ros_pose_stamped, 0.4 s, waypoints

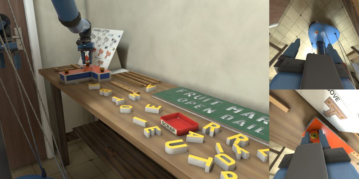R 607 22 73, 0 0 -100, 33 -94 0, 33. L 230 231 106, 0 -1 -100, 10 -99 1, 92. Base. Camera -564 -828 360, 87 39 -32, 41 -91 -1
right_pose: {position: {x: 0.6071, y: 0.0224, z: 0.0726}, orientation: {x: -0.985, y: -0.170, z: 0.000, w: 0.001}}
right_gripper: {position: 0.0333}
left_pose: {position: {x: 0.2295, y: 0.2314, z: 0.1060}, orientation: {x: 0.999, y: 0.051, z: 0.001, w: 0.003}}
left_gripper: {position: 0.0923}
base: {forward: 0.0000, left: 0.0000, turn_left: 0.000}

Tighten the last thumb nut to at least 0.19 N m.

right_pose: {position: {x: 0.6074, y: 0.0226, z: 0.0720}, orientation: {x: -0.793, y: -0.609, z: 0.001, w: 0.001}}
base: {forward: 0.0000, left: -0.0001, turn_left: 0.000}
